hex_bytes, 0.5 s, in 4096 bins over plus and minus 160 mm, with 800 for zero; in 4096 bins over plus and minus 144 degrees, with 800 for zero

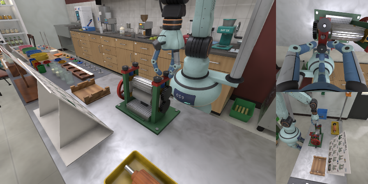R 108 196 465, 0 100 1, -38 -1 93, 34, tips 0 -26 147, 22 12 147, -22 12 147. Base. Camera 424, -1 52 85, 100 1 0

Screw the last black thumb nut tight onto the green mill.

7FE7FD8008047FC470BFD800800800800800800800800800800800800
